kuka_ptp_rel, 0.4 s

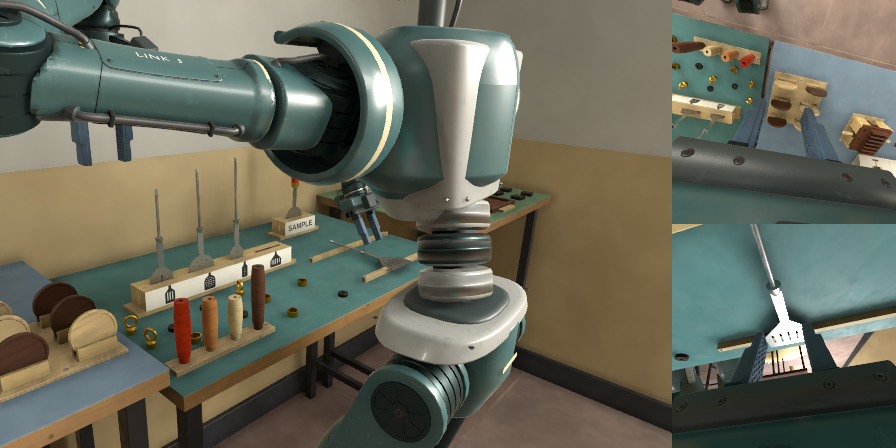R joints 48 59 -67 74 82 -100 17, 361 -429 65, -50 3 -86, -7 -100 1, 42. L joints 115 79 -90 125 109 -107 44, 322 329 380, 0 0 -100, 8 100 0, 42. Torso joints 424. Base. Camera -313 681 502, 56 -78 -30, -80 -59 4

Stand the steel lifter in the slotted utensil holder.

R: PTP_REL {A1 -2.29, A2 -3.59, A3 -0.78, A4 -6.06, A5 -1.89, A6 3.83, A7 -2.68}
